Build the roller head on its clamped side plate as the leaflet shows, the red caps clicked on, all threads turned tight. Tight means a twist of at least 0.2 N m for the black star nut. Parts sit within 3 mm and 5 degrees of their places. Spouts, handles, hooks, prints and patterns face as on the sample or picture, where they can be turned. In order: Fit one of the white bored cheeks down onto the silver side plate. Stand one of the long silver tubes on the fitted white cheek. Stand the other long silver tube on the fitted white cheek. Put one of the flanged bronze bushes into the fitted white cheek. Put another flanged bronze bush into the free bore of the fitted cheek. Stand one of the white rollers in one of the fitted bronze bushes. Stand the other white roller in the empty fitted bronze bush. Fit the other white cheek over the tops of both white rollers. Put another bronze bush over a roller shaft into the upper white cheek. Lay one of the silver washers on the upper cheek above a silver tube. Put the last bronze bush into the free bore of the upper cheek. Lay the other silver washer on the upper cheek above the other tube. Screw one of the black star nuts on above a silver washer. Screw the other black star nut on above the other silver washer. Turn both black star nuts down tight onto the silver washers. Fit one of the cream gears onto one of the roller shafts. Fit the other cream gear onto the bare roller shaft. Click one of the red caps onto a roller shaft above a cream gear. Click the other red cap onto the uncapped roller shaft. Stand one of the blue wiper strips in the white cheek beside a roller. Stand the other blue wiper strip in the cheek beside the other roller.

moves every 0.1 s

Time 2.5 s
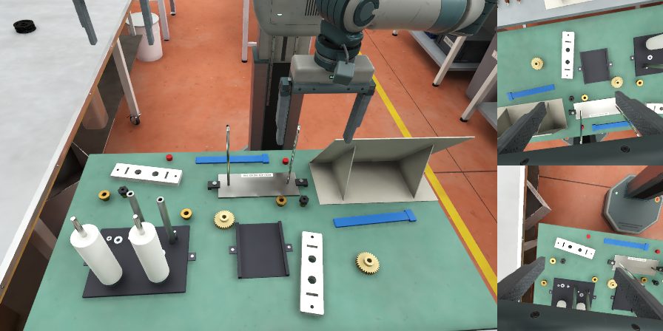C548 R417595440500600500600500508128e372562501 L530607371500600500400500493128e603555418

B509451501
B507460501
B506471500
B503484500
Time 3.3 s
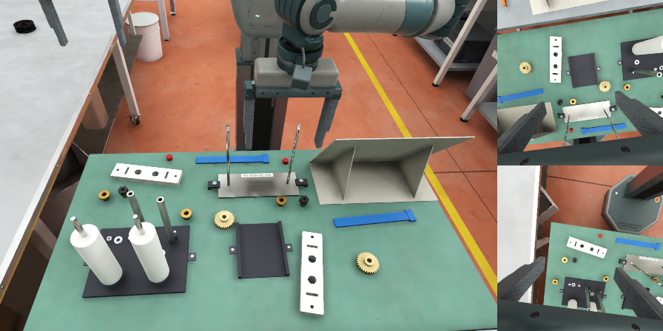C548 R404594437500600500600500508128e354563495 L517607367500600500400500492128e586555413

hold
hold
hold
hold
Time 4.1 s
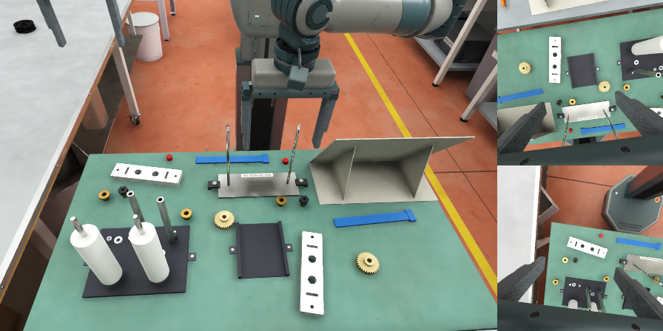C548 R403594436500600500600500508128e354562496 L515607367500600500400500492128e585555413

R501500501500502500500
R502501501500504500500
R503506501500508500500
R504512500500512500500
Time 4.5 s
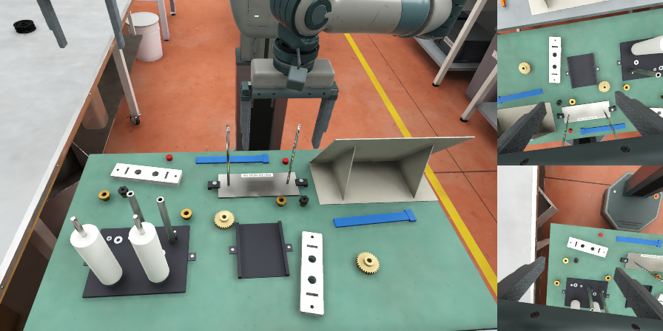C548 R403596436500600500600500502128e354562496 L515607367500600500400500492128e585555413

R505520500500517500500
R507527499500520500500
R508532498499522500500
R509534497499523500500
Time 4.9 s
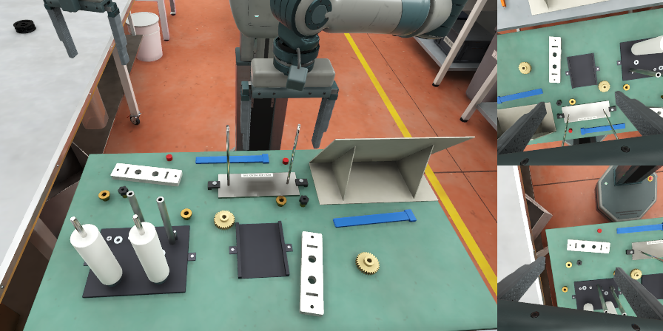C548 R405605435500600500598500480128e354558499 L515607367500600500400500492128e585555413

R510535496499524501500
R510535497500524500500
R510535497500524500500
R510535497500524500500
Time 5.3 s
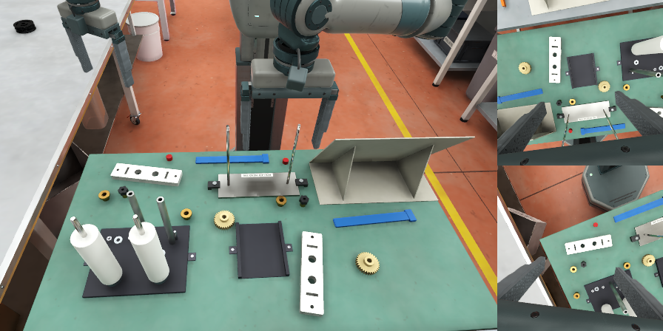C548 R408617433500600500589500454128e354560498 L515607367500600500400500492128e585555413

R510535497499524500500
R509536497499524500460
R509536497499524500460
R509536497500524500466
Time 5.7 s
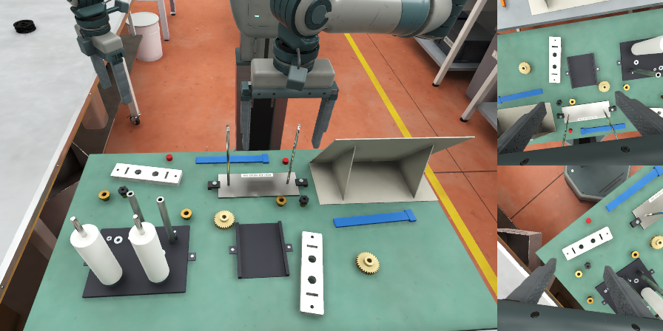C548 R410629432500600500573500431082e354564496 L515607367500600500400500492128e585555413

R510536497500524500500
R509535496500524500500
R510535497500524500500
R509535497500524501500
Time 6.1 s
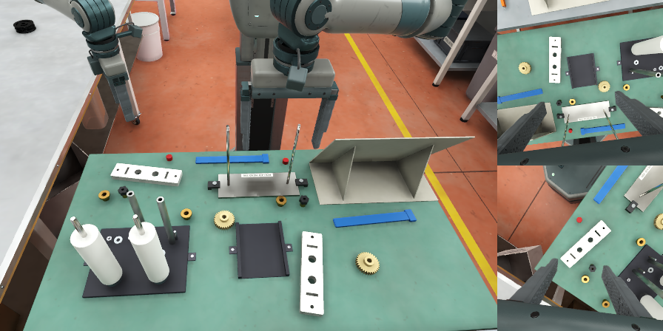C548 R413641430500600501551501414082e354572492 L515607367500600500400500492128e585555413

R510536497499524501500
R510536497499524501500
R509536497499524500500
R509537497500524500500
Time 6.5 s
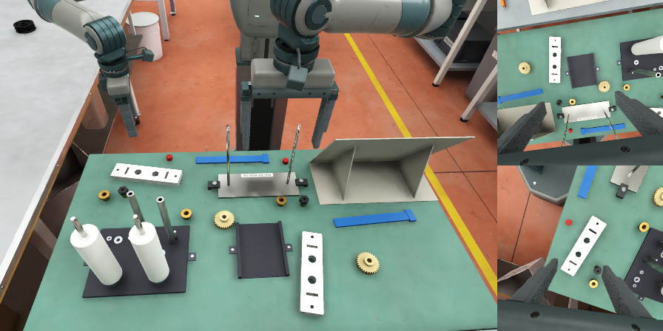C548 R416652429500600500529501404082e356581489 L515607367500600500400500492128e585555413

R509542497500523500500
R509549497499522500500
R507557498499520500500
R506563499499517500500
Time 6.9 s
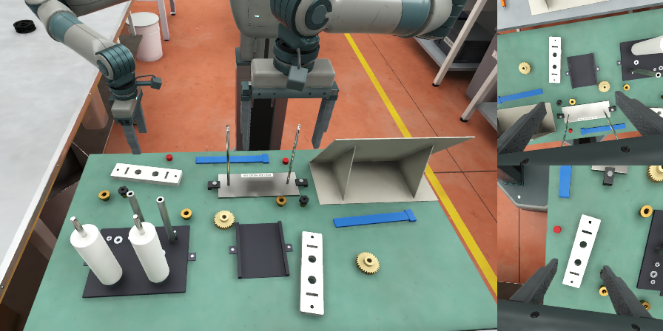C548 R418670427500600501501501400082e358592487 L515607367500600500400500492128e585555413

R504563500500513500500
R503560501500509501500
R501551501
R501541501499503500500
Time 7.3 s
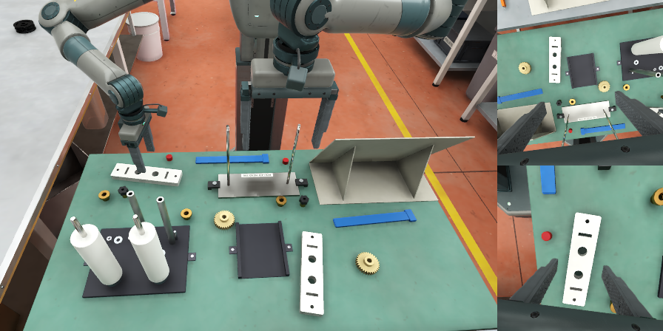C548 R419690427500600501491501400082e362604487 L515607367500600500400500492128e585555413

R501528501
R501518501499501500500
R501509501
hold
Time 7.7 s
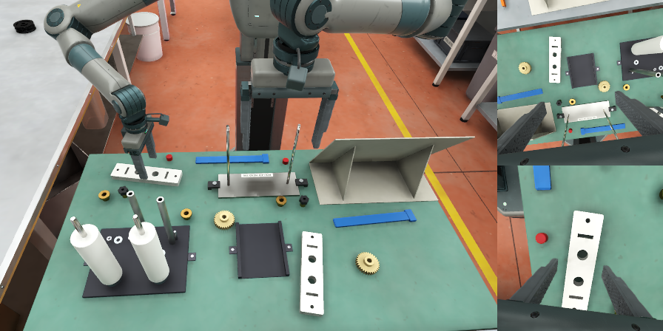C548 R419696427500600501490501401082e363608488 L515607367500600500400500492128e585555413

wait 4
R501498502
hold
R501498502
hold
R501498501
hold
hold
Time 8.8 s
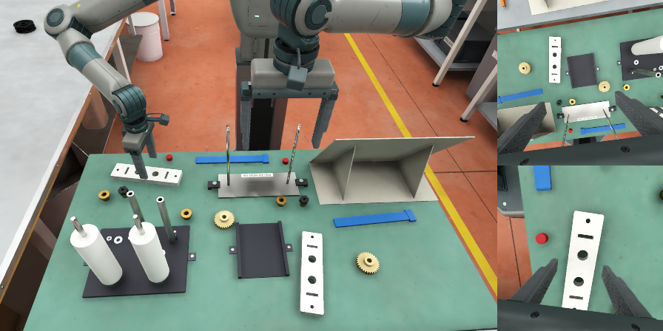C548 R419696427500600500490500401082e363608488 L515607367500600500400500492128e585555413

R501502500
R502506500
R502514499
R502519499
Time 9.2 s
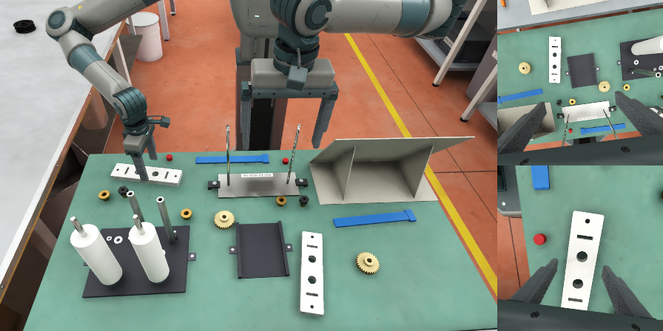C548 R420699427500600501490501401082e364609488 L515607367500600500400500492128e585555413

R502522500
R501520500
R501515501
R501510501
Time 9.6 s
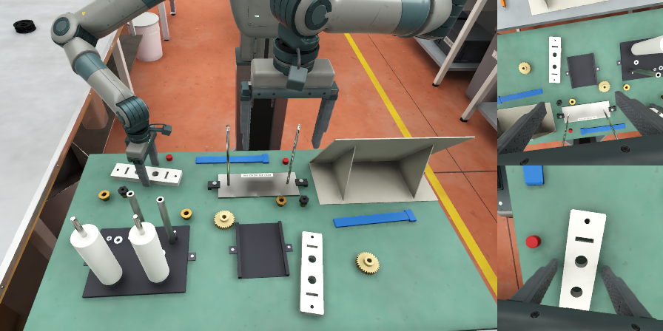C548 R420705427500600501490501401082e366614488 L515607367500600500400500492128e585555413

R500505501
R500502501
hold
hold
R501499501499500500460
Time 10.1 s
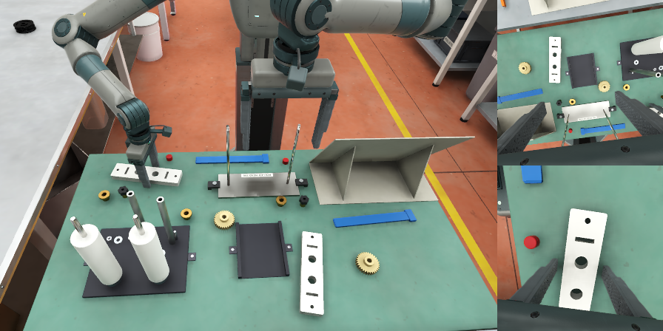C548 R420706427500600500490500401082e366614488 L515607367500600500400500492128e585555413

R501499501499500500460
R500499501500500500460
R500499501500500500460
R500499501500500500490
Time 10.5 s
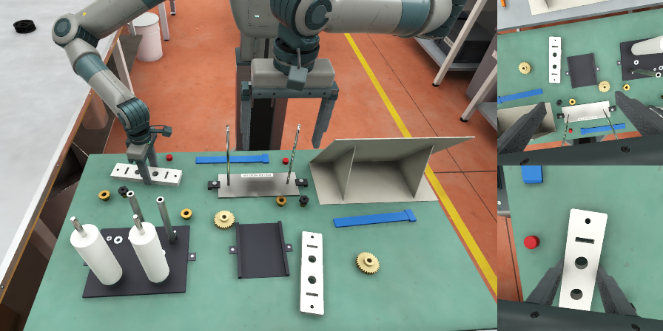C548 R420706427500600500490500401057e366614488 L515607367500600500400500492128e585555413

R501499501500500500490
R501499501500500500490
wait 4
R501494501
R501489501
R501478501
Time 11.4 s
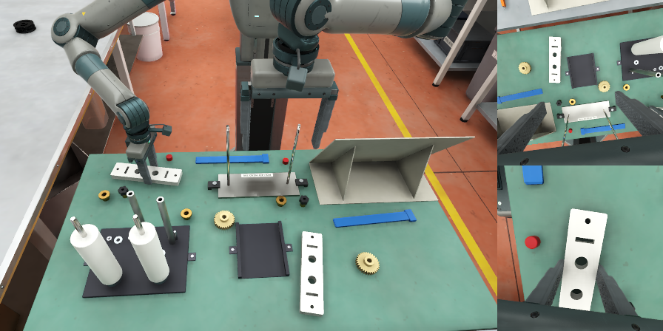C548 R420705427500600500490500401057e366614488 L515607367500600500400500492128e585555413

R502471500500501500500
R507471499500504500500
R512477496500508500500
R520488493500512501500
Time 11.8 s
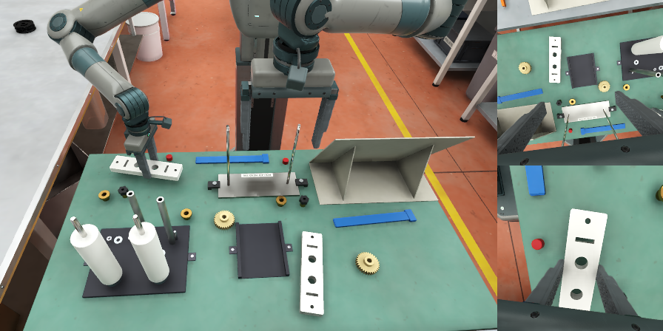C548 R422697426500600500485500401057e365611487 L515607367500600500400500492128e585555413

R527496490500515500500
R534501488500518500500
R538502486499520500500
R540503485499522500500
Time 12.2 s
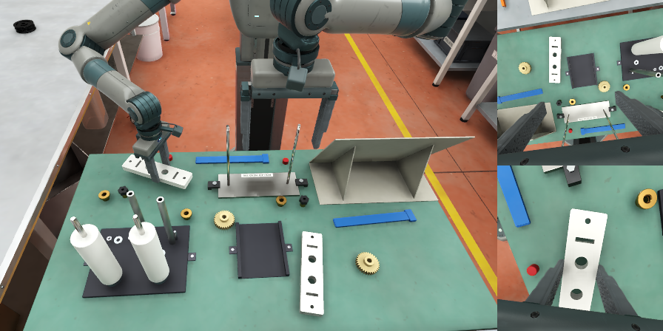C548 R432697421500600500465500406057e371620482 L515607366500600500400500492128e585555413

R541505485499522501500
R539505486500520500500
R537505487500518500500
R531504490500515500500
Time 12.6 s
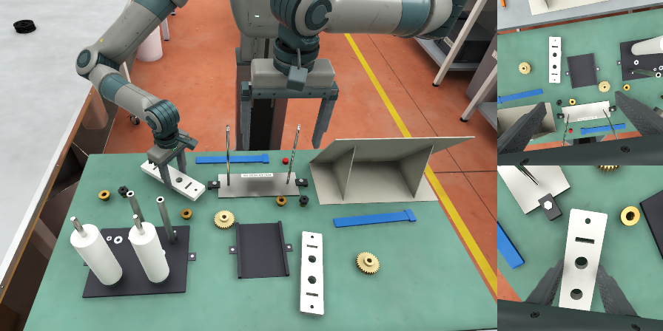C548 R444700416500600500444500417057e382632475 L515607367500600500400500492128e585555413

R526503492499513500500
R519502495499509500500
R513501497499506500500
R507503499500503500500
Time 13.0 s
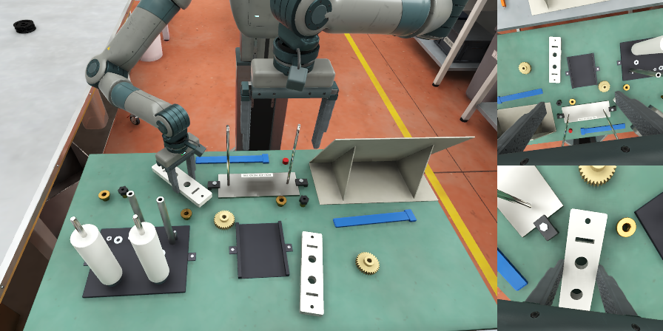C548 R450701414500600500436500423057e388637472 L515607367500600500400500492128e585555413

R503505500
R501509501
R501512501
R501511501
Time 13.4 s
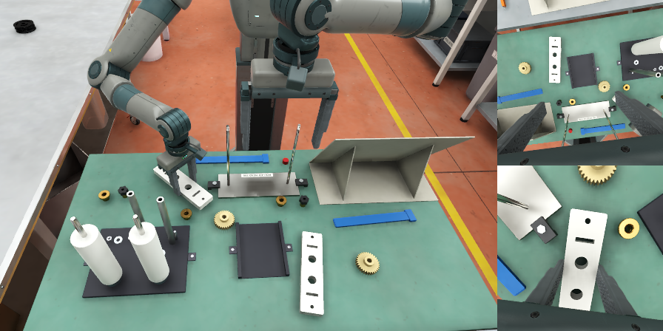C548 R451704413500600500435500424057e389638473 L515607367500600500400500492128e585555413

R501509501
hold
hold
hold
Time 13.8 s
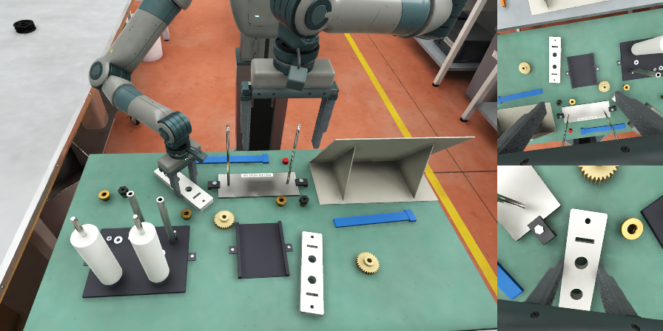C548 R451706413500600500435500424057e390639473 L515607367500600500400500492128e585555413

hold
R500499501500500500524
hold
hold
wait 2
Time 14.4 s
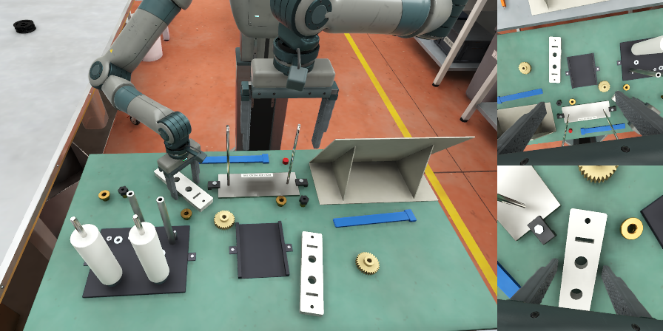C548 R451706413500600500435500424081e390639473 L515607367500600500400500492128e585555413

R501495501
R501488501
R501477501
R501465501
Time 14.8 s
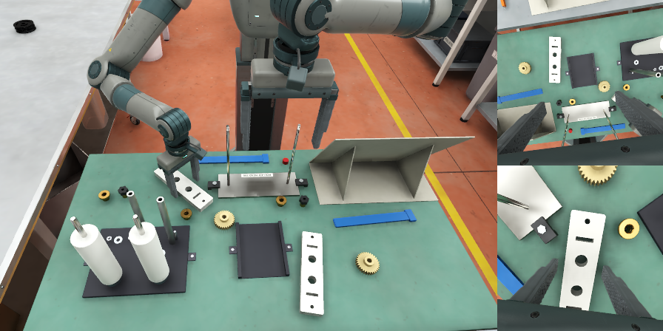C548 R451702414500600500435500424081e389638472 L515607367500600500400500492128e585555413

R500453501
R501442501e489473477
R501435501e484460470
R501432503e481451467
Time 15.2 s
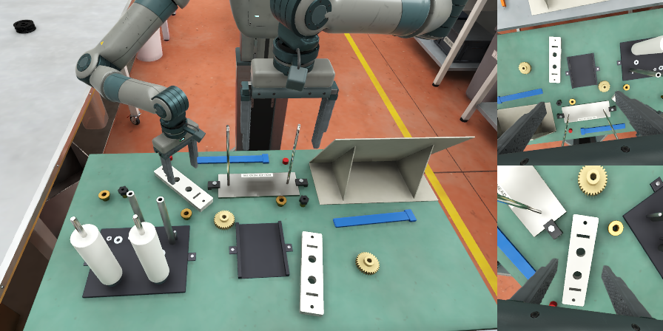C548 R451684414500600499435500424081e385631467 L515607367500600500400500492128e585555413

R501432506e481445467
R500432509e481440469
R500432512e483441473
R500431513e486440476
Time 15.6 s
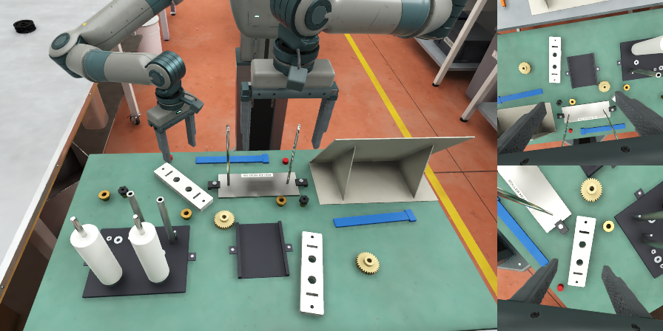C548 R451662416500600499435499424081e378612457 L515607367500600500400500492128e585555413

R501431514e488441479
R500432514e490441482
R500433515e493445485
R501433516e495445487
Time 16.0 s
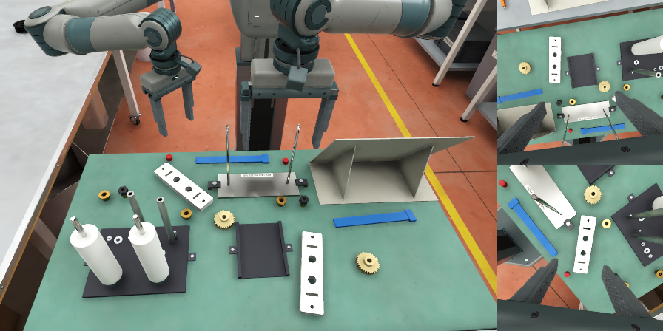C548 R451640420500600499435500424081e374593451 L515607367500600500400500492128e585555413

R501437516e496450490
R501442514e498453492
R501452512e500463494
R501461510
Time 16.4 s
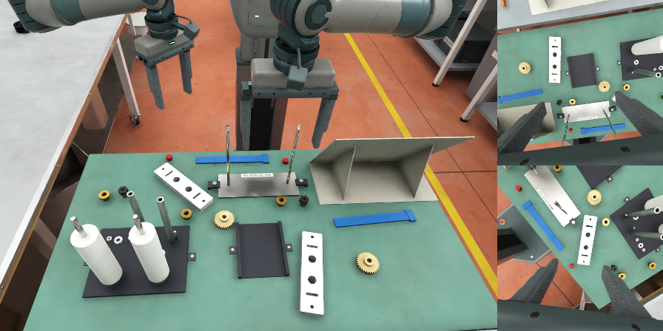C548 R451622424500600500435500424081e373577449 L515607367500600500400500492128e585555413

R501472508
R501481505e501486498
R501489503
hold
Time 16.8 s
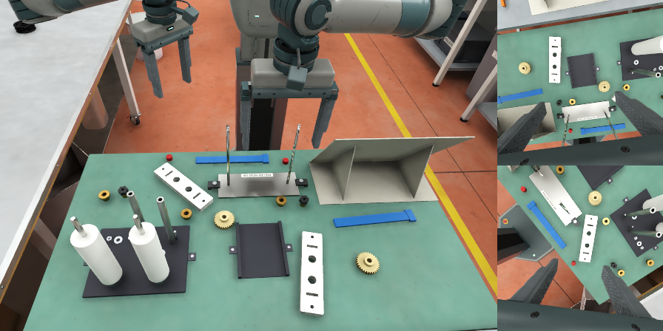C548 R451616426500600500435500424081e373572448 L515607367500600500400500492128e585555413

hold
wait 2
R501495501e501497498 L501495502e497498499
R502489501e501491498 L502489502e497490499
R502480501e501482498 L501480502e498482500
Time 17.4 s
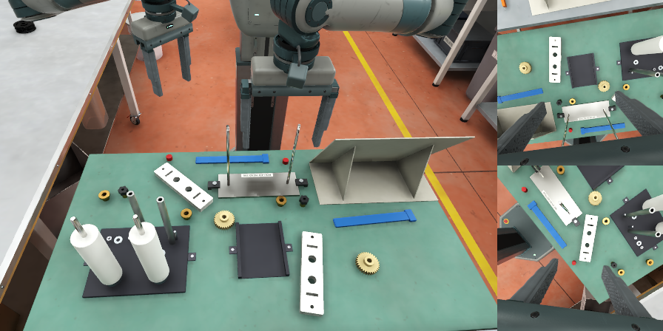C548 R451614426500600500435500424081e373570448 L515605367500600500400500492128e585554413

R502472502e501476498 L502472501e497475500
R501468502e501473498 L501468502e496473500
R501470502e501475499 L501470501e496475500
R501471501e501475499 L501471502e497474500
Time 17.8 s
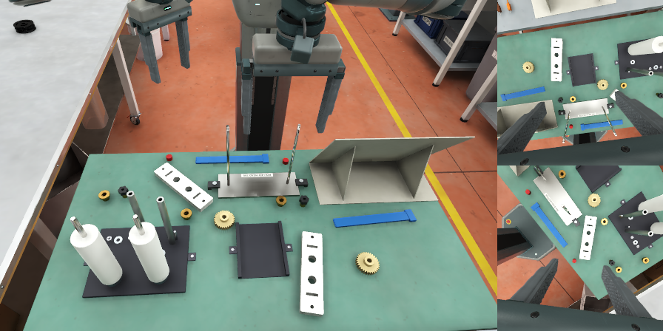C548 R451605426500600500435500424081e373562448 L515595367500600500400500492128e585545414

R501474501e501476499 L501473501e497475499
R501472501e501474499 L501472501e497473500
R501474502e501476499 L501473501e497476500
R501475502e500477499 L501475502e496477499
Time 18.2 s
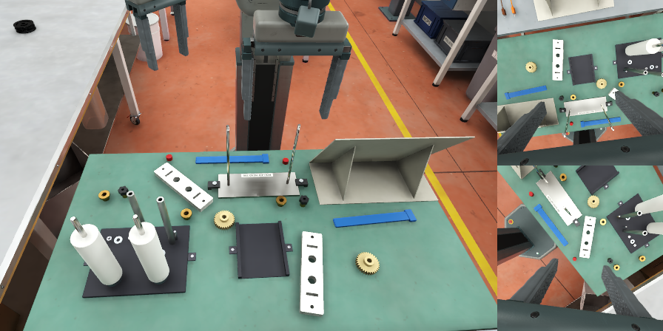C548 R451596426500600500435500424081e373553448 L515587366500600500400500492128e585536414

R501475502e501477499 L501475502e497477499
R501473501e500475499 L501474502e497475499
R501471501e501473499 L501471501e497473500
R501473502e500475499 L501473502e498475500
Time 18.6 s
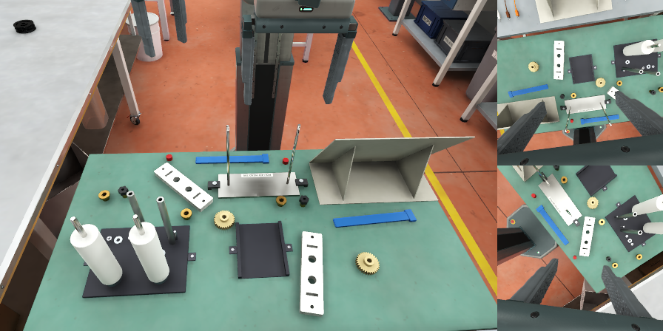C548 R451587426500600500435500424081e373545448 L515578366500600500400500492128e585528414

R501479502e500478500 L502479502e498479499
R501487502e500485501 L502487502e498487499
hold
hold
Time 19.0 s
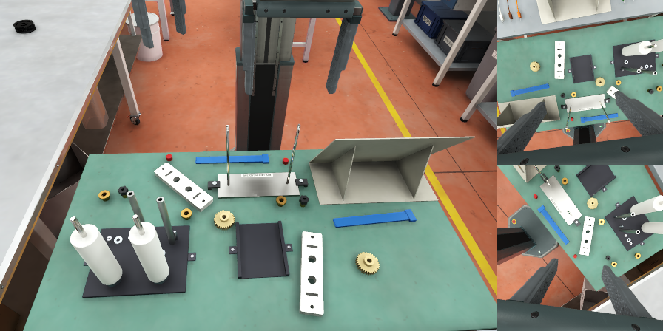C548 R451584426500600500435500424081e373539448 L516574367500600500400500492128e585522413

hold
hold
hold
hold
B500497500
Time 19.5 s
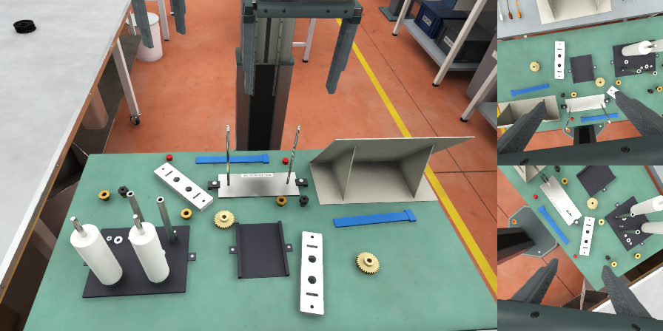C548 R451583426500600500435500424081e373539448 L515574367500600500400500492128e585522413

B500486500
B499472500
B499463501
B499463500
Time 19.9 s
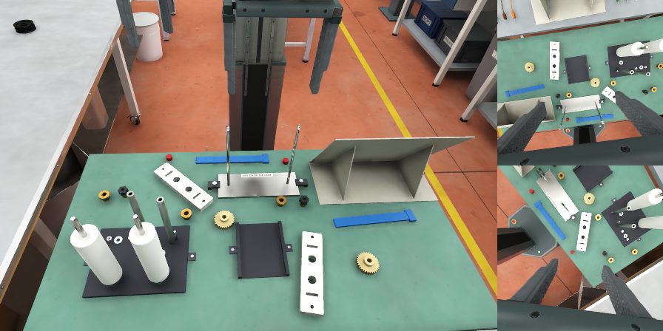C548 R441583425500600500436500424081e363539448 L505574366500600500400500492128e576522413

B499473500
hold
hold
hold
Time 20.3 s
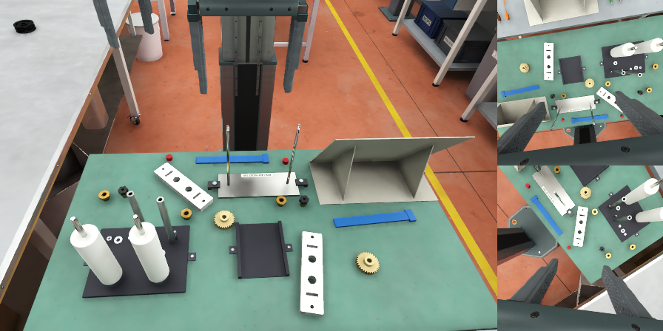C548 R432584425501600500435501424081e357539446 L497574366501600500400501492128e570522413

L509499502
hold
hold
hold
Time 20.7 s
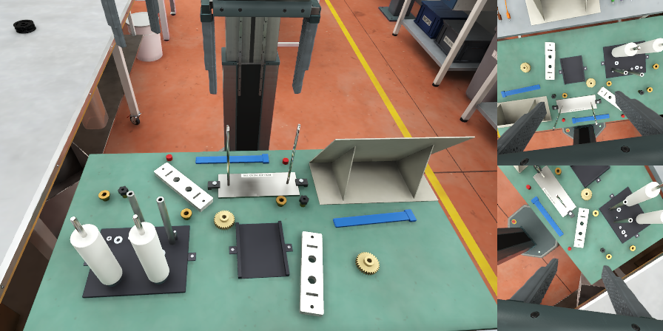C548 R436583425500600500435500424081e357539448 L501574366500600500400500492128e570522413

hold
hold
hold
hold
